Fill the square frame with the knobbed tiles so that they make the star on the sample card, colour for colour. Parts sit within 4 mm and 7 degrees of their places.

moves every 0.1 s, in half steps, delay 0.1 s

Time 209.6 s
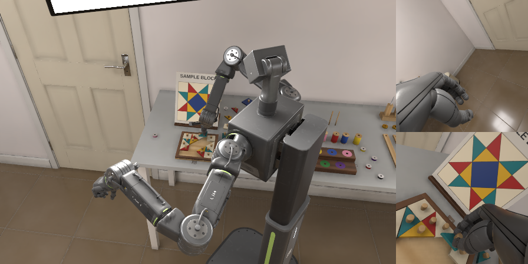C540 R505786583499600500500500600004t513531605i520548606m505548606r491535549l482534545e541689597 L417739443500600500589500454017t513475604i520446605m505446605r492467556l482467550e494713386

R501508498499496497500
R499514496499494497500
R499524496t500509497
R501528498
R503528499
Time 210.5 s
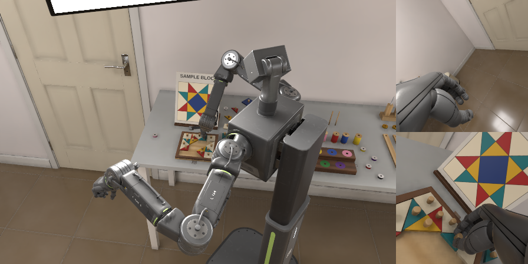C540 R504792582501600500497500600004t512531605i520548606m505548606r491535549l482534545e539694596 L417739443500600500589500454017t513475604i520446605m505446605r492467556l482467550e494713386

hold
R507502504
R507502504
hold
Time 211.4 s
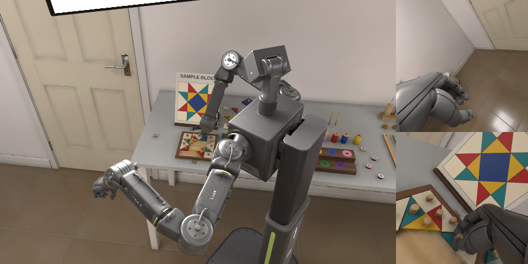C540 R505794583501600500497500600005t512530605i520547606m505548606r491535549l482534545e539694597 L417739443500600500589500454017t513475604i520446605m505446605r492467556l482467550e494713386

Rt500499500i500502500m500502500
Rt500499500i500502500m500502500
Rt500498500i500503500m500503500
Rt500495500i500507500m500506500r500500501l500500501
Rt500496499l500499502
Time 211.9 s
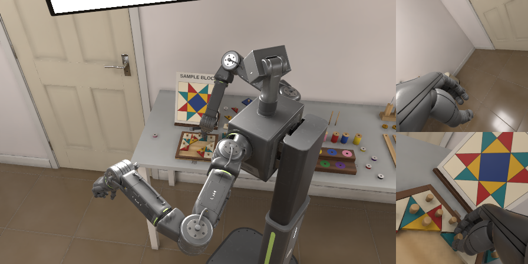C540 R505794583501600500497500600010t512528605i520550606m505551606r491535549l482534545e539694597 L417739443500600500589500454017t513475604i520446605m505446605r492467556l482467550e494713386

Ri500506499r500500502
Rl501499503
Ri500501500m500500499r500500502l501499502
R502492501i500498500
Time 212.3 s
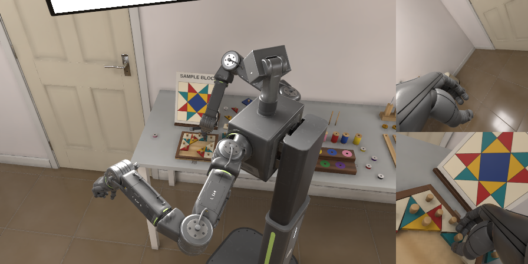C540 R505794583501600500497500600019t512524604i520557605m505555606r491535551l482533547e539694597 L417739443500600500589500454017t513475604i520446605m505446605r492467556l482467550e494713386

R502480501m500499500r500500502l500500501
R504462501500496500500i500498500l500500501
R505450504500492500500r500500502
R506450508500480500500l500500501
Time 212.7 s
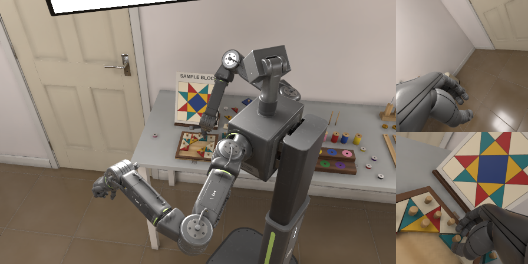C540 R505790583501600500496500600017t512524604i520554605m505554605r491535553l482532549e541691597 L417739443500600500589500454017t513475604i520446605m505446605r492467556l482467550e494713386

R508456515499468502500
R510468522499458502500r500500501l500501501
R515478526499452502500e546464519
R521486526500452500500r500499501e549472523
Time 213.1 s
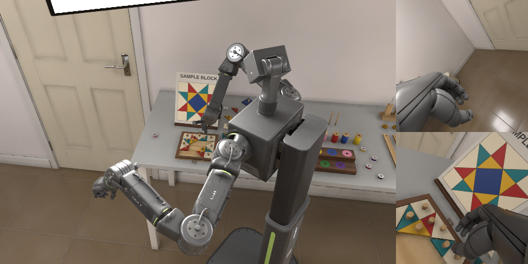C540 R506784586500600500479500598017t512524604i520554605m505554605r491535555l482533550e547684600 L417739443500600500589500454017t513475604i520446605m505446605r492467556l482467550e494713386

R530490529500450500500e568488535
R547492530500452500500e603514557
R567494535502454501500e644538573
R594496541501462503500e683558571
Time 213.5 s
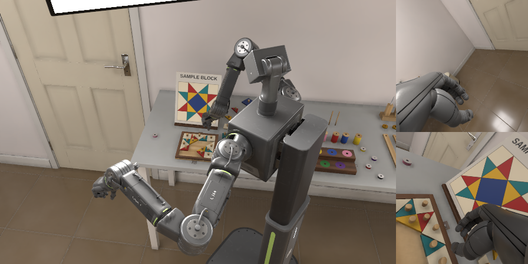C540 R511782590500600500453500588017t512524604i520554605m505554605r492534555l482533550e562684608 L417739443500600500589500454017t513475604i520446605m505446605r492467556l482467550e494713386

R615498546501476503500e715576556
R625500554499492502500e730578531
R624500564500508500500e729582502
R612500581500522500500e708576476
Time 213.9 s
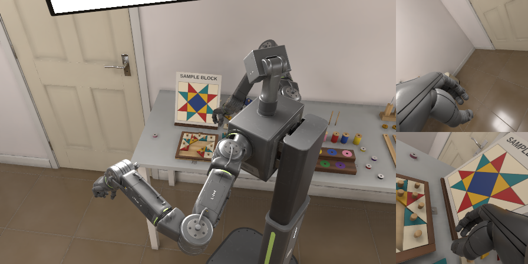C540 R528781598499600500442500581017t512524604i520554605m505554605r492534555l482533550e598696615 L417739443500600500589501454017t513475604i520446605m505446605r492467556l482467550e494713386

R596498599500532500500e676574459
R578496616500538500500e635558456
R562494630500542500500e593544461 Le499504502
R550492635500542500500e554526471
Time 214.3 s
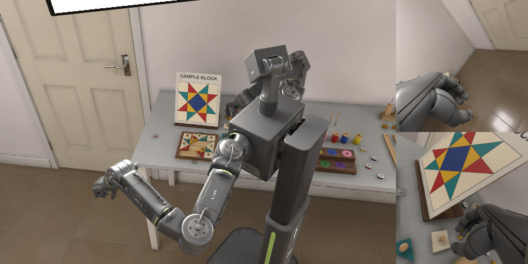C540 R543781614499600500456500590017t512524604i520554605m505554605r492534555l482533550e622706608 L417739443500600500589501454017t513475604i520446605m505446605r492467556l482467550e494713386

R543492638500542500500e526514485
R533494629502538501500e506508496 Le502502501
R528498614502534501500
R520504593502526501500
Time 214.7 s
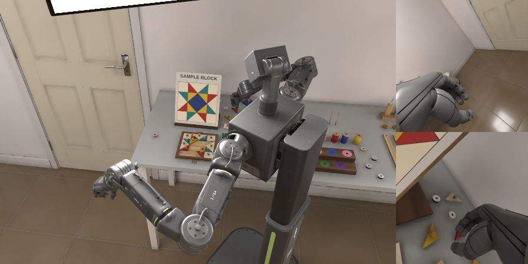C540 R549780636499600499477500597017t512524604i520554605m505554605r492534555l482533550e626708606 L417739443500600500589501454017t513475604i520446605m505446605r492467556l482467550e494714386

R515512570502520501500
R508516545502514501500
R503518524
hold
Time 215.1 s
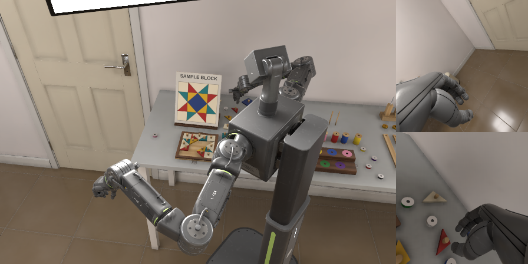C540 R552782647499600500488500599017t512524604i520554605m505554605r492534555l482533550e623708608 L417739443500600500589501454017t513475604i520446605m505446605r492467556l482467550e494714386

R501506503
hold
hold
hold
hold
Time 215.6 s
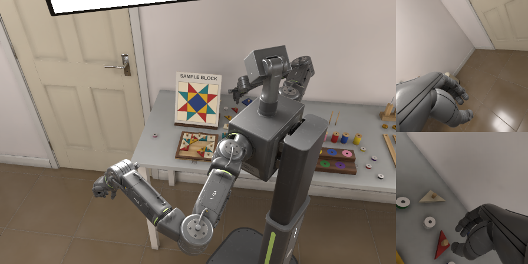C540 R552784648499600500489500599017t512524604i520554605m505554605r492534555l482533550e623708608 L417739443500600500589501454017t513475604i520446605m505446605r492467556l482467550e494714386

hold
R501500498
hold
hold
R501498498
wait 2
R500508500
R498520499501500498500
R498534499
R500544500
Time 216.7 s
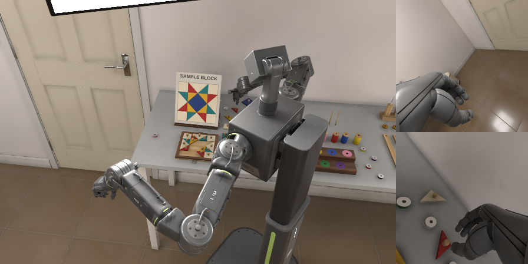C540 R551785648500600500489500599017t512524604i520554605m505554605r492534555l482533550e621709609 L417739443500600500589501454017t513475604i520446605m505446605r492467556l482467550e494714386

R502548501
R503546499
R501534498500500500500
R501524498
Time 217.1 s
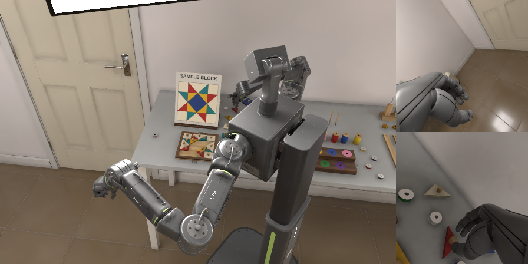C540 R551793648500600500489500599017t512524604i520554605m505554605r492534555l482533550e618710610 L417739443500600500589501454017t513475604i520446605m505446605r492467556l482467550e494714386

R500512500
hold
R503502499
R503500499
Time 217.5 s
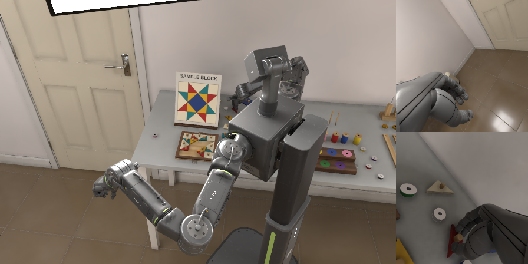C540 R551795648500600500489500599017t512524604i520554605m505554605r492534555l482533550e617711611 L417739443500600500589501454017t513475604i520446605m505446605r492467556l482467550e494714386

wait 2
Rt500504500i500495500m500495500
hold
Rt500504500i500495500m500494500
Rt500504500i500495500m500494500
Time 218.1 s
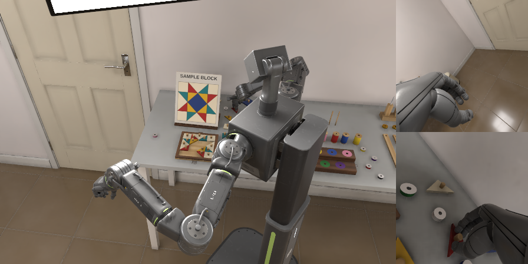C540 R551795648500600500489500599010t512527604i520550605m505550606r492534555l482533550e617711611 L417739443500600500589501454017t513475604i520446605m505446605r492467556l482467550e494714386

Rt500504500i500495500m500494500
Rt500499500i500495500m500499499
Rt501503499i500498499m500498498
Rt501508497i499497498m500496497r500500498l501500498
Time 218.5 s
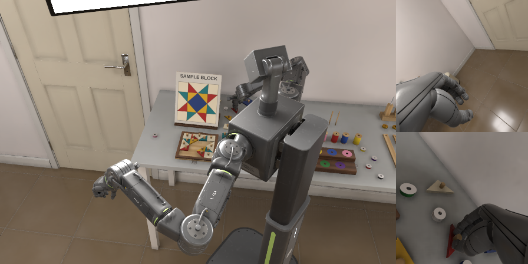C540 R551795648500600500489500599007t512527605i520546606m505546606r492534555l482533550e617711611 L417739443500600500589501454017t513475604i520446605m505446605r492467556l482467550e494714386

Rt501508498i499499499m500497499
R503496499t501506499m500498500r500500497
R503490499t500505499l500500498
R503486499i499497499r500500498
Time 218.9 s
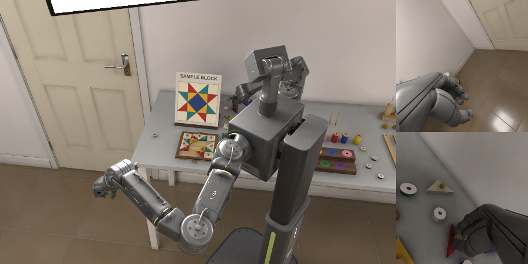C540 R551795648500600500489500599005t513529604i520548606m506546606r492534553l482533548e617711610 L417739443500600500589501454017t513475604i520446605m505446605r492467556l482467550e494714386

R500478500r500501498
R501466498
R499452491500496500500
R499440479500490500500
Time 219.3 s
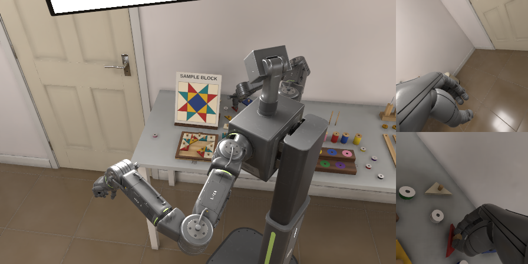C540 R551791648500600500489500599005t513529605i520548606m506546606r492534551l482533547e619710610 L417739443500600500589500454017t513475604i520446605m505446605r492467556l482467550e494714386

R496438461500478500500
R492444441500468500500m499497499l500501499
R490456423498458499500t500506498i500496499
R486470413498452499500t500507498m500496498r500501499l500501498
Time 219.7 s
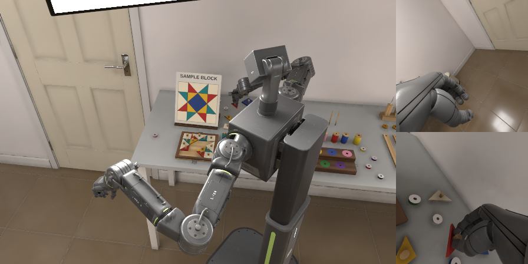C540 R550782641500600501477500597005t513529605i520548606m505546606r492535551l482534546e626709606 L417739443500600500589501454017t513475604i520446605m505446605r492467556l482467550e494714386

R485480411498450499500r500501498
R483486410499448502500
R481490412499448502500
R477494410497448501500
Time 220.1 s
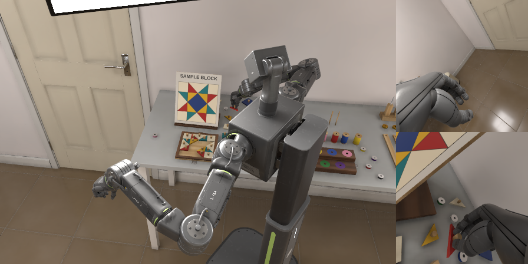C540 R547778627500600501451500587004t512529604i521547606m506546605r492535549l482534545e631709603 L417739443500600500589500454017t513475604i520446605m505446605r492467556l482467550e494714386

R474496413498448499500
R471498417498448499500
R466498419500448500500
R463500420499448502500
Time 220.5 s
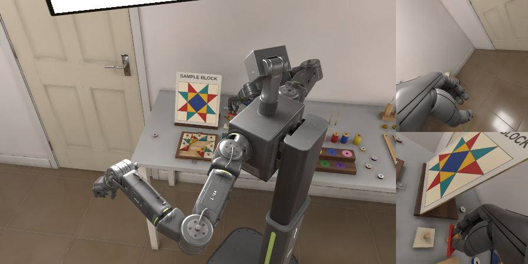C540 R543778613501600500428500570004t512529604i521547606m506546605r492535549l482534545e631710603 L417739443500600500589501454017t513475604i520446605m505446605r492467556l482467550e494714386

R456500422499450502500
R453502426497450501500e455494527
R450502429498450499500e446490531
R447502432498448499500
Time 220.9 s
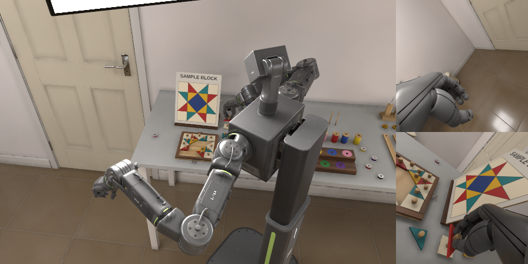C540 R535778601500600500412500547004t512529604i521547606m506546605r492535549l482534545e625709607 L417739443500600500589501454017t513475604i520446605m505446605r492467556l482467550e494713386

R444504433500448500500
R442504434499448502500
R440506434499448502500
R439508436497450501500
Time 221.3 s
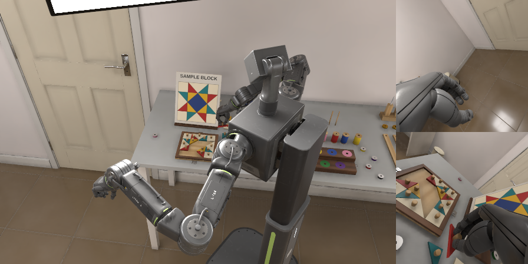C540 R526779590501600500402500519004t512529604i521547606m506546605r492535549l482534545e613708612 L417739443500600500589500454017t513475604i520446605m505446605r492467556l482467550e494713386

R438512438498450499500t501507498m499498499
R438514439500450500500
R444518446499456502500
R454522453499464502500
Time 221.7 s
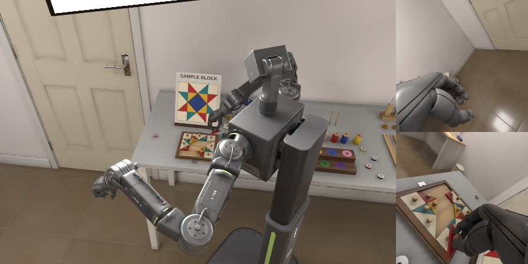C540 R515781581501600500400501491004t513529604i521547606m505546606r492535549l482534545e597707615 L417739443500600500589500454017t513475604i520446605m505446605r492467556l482467550e494714386

R469526467499474502500
R483526480499484502500i498496498
R493520489t501505498
R499510496499496502500t501504499m500499500r500500501
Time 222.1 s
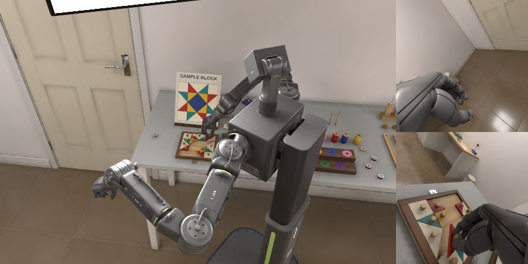C540 R510785575500600500403501477004t513529604i520547605m505546605r492535549l482534545e590708616 L417739443500600500589500454017t513475604i520446605m505446605r492467556l482467550e494714386

Ri499496499l501500501
Rt500505499
R502500501
hold
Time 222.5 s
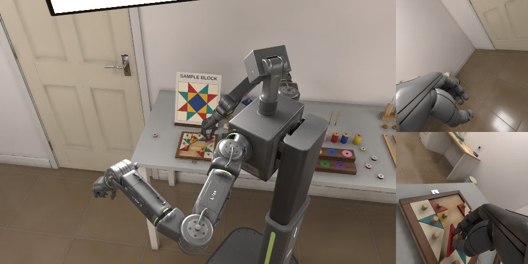C540 R510786575500600500403500476005t512529604i520547606m505546606r492535550l482534545e590709616 L417739443500600500589501454017t513475604i520446605m505446605r492467556l482467550e494714386

hold
hold
hold
R504500501
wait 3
R502504501500502500500
R500512500500504500500
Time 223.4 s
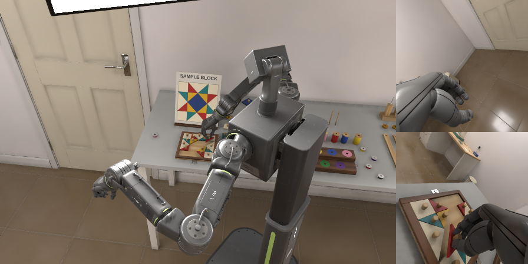C540 R510786575500600500403500476005t512529604i520547606m505546606r492535550l482534545e590709616 L417739443500600500589501454017t513475604i520446605m505446605r492467556l482467550e494714386

R500522500
R502526501500504500500
R503526499
R502522501
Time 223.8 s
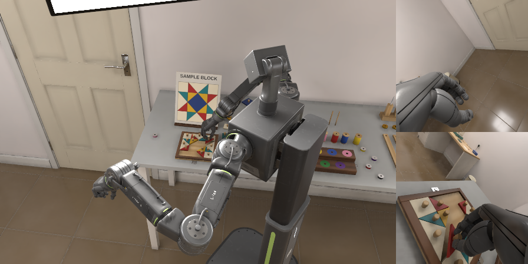C540 R510789575500600500402500478005t512529604i520547606m505546606r492535550l482534545e589712616 L417739443500600500589500454017t513475604i520446605m505446605r492467556l482467550e494714386

R502518501
R504512501
R506508500
R508504501
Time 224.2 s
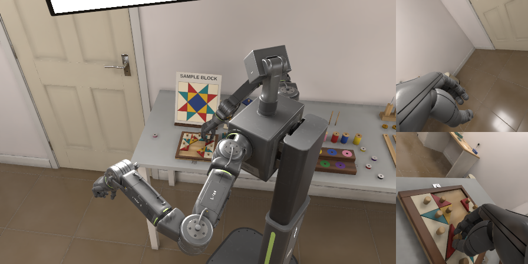C540 R510792575500600500402500478005t512529604i520547606m505546606r492535550l482534545e589713616 L417739443500600500589501454017t513475604i520446605m505446605r492467556l482467550e494714386

R508502503
R506502502
hold
hold
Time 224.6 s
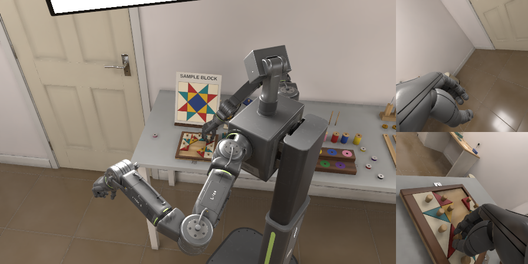C540 R511793576500600500402500478005t512529604i520547606m505546606r492535550l482534545e590714616 L417739443500600500589501454017t513475604i520446605m505446605r492467556l482467550e494714386

hold
Rt500504499i500497499
Rt500501500i500499500m500499500
Rt500499500i500501500m500501500
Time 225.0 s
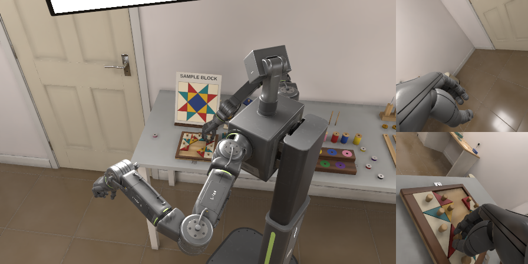C540 R511793576500600500402500478005t512529605i520547606m505546606r492535550l482534545e590714616 L417739443500600500589501454017t513475604i520446605m505446605r492467556l482467550e494714386

Rt500499500i499502500m500502500
Rt500498500i499502500m500503500
Rt500498500i500503500m500503500
Rt500495500i500506500m500506500r500500501l500500501
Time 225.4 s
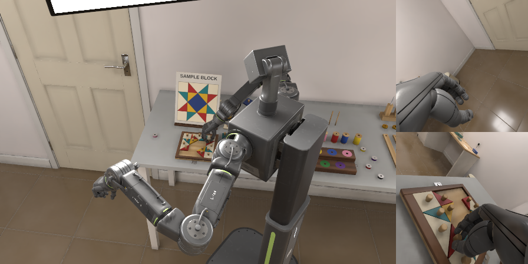C540 R511793576500600500402500478010t512527605i519550606m505549606r492535550l482534545e590714616 L417739443500600500589500454017t513475604i520446605m505446605r492467556l482467550e494714386

Rt500497500i500505500m500506500l500499502
Rt501499500i500503500r500500502l500499503
Rl500499502
Rr500500502l500499502
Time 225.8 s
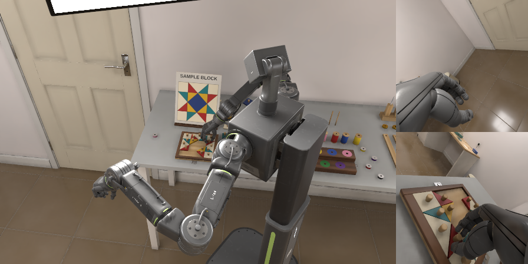C540 R511793576500600500402500478017t513524605i520554606m505555606r492535552l482533548e590714616 L417739443500600500589501454017t513475604i520446605m505446605r492467556l482467550e494714386

R503492499
R504484499r500500502l500500502
R504468499
R502456501r500499501
R502440501
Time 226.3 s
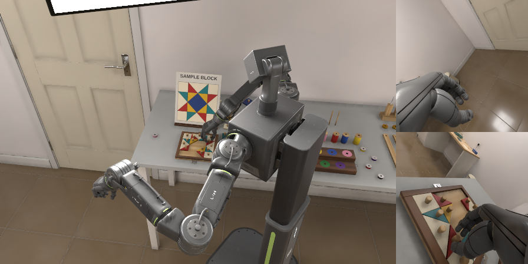C540 R511790575500600500402500478017t513524605i520554606m505555606r492535554l482533550e591711616 L417739443500600500589500454017t513475604i520446605m505446605r492467556l482467550e494714386

R502430501r500499501
R502430501
R503440499
R503454499
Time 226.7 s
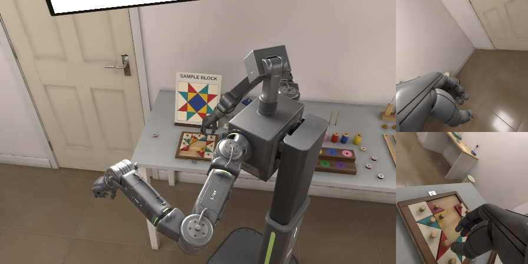C540 R511780576500600500402500478017t513524605i520554606m505555606r492534555l482533550e593705616 L417739443500600500589501454017t513475604i520446605m505446605r492467556l482467550e494714386

R503468499
R502482501
hold
hold
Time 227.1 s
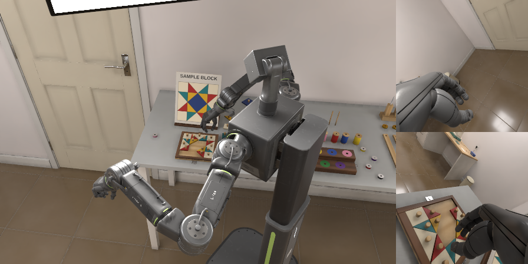C540 R511775576500600500402500478017t513524605i520554606m505555606r492534555l482533550e594703616 L417739443500600500589500454017t513475604i520446605m505446605r492467556l482467550e494714386

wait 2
R503498497496502499500
R504496489486508498500
R504492474473516493500
R505488460455528489500e496500499
